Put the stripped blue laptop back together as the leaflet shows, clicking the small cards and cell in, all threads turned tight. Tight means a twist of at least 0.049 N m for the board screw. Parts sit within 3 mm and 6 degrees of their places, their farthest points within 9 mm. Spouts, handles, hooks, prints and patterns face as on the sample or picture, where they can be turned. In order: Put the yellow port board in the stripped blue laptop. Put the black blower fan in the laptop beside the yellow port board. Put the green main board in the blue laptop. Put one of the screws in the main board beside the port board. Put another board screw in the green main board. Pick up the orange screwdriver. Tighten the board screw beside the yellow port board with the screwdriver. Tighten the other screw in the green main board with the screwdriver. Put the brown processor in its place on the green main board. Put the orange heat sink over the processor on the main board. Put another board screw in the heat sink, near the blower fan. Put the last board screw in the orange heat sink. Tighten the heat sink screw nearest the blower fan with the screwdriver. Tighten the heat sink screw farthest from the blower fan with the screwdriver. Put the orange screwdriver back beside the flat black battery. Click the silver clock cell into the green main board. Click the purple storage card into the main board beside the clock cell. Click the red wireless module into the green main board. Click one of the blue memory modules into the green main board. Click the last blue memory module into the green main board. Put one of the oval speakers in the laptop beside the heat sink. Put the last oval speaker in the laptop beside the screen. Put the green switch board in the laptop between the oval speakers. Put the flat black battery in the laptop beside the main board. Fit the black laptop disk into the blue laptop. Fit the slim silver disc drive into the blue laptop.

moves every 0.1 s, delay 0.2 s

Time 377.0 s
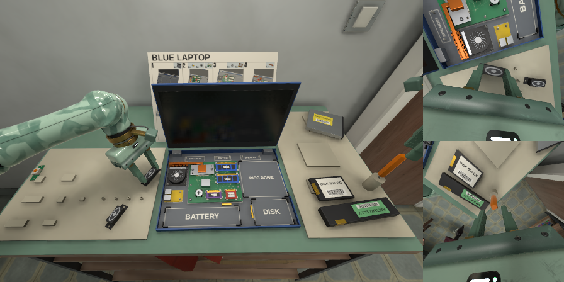C547 R620588317501600499553501585034e639548248 L459617322526596486458497409043e393564280 E499547

L518497512502456507500
L516498511503455505500
L516499511504456503500
L515500511505456502500
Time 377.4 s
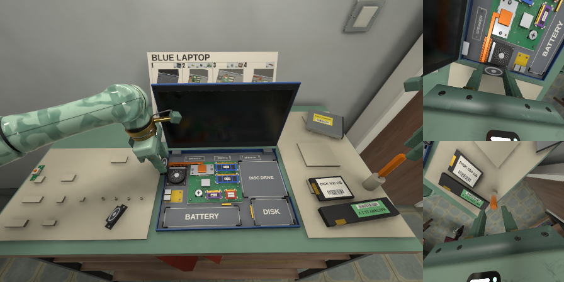C547 R620588317501600499553501585034e639548248 L469615328518598501519497402043e399559286 E499547

L516500511506455500500
L517500512507456498500
L519502513507457496500
L523506516508459495500e528506511
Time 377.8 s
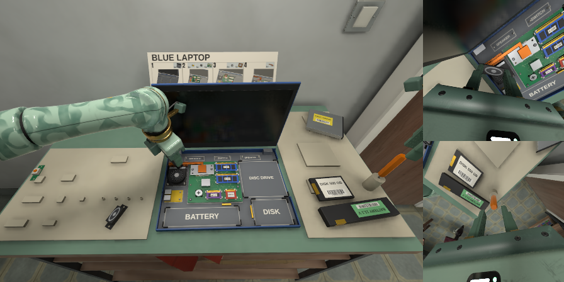C547 R620588317501600499553501585034e639548248 L475615332510598515570504428043e406556291 E499547

L525510517508464495500
L520512514507474495500
L512512508504485497500
L505509503502493498500
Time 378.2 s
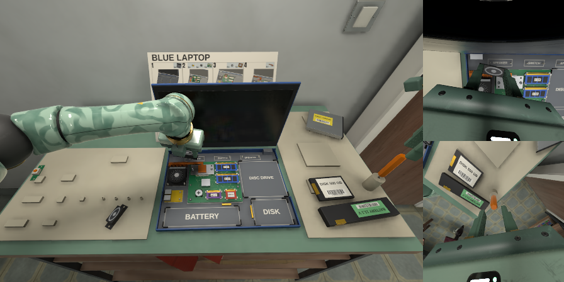C547 R620588317501600499553501585034e639548248 L485617340501595531599503489043e418558296 E499547

L501505501
hold
L500501499
hold
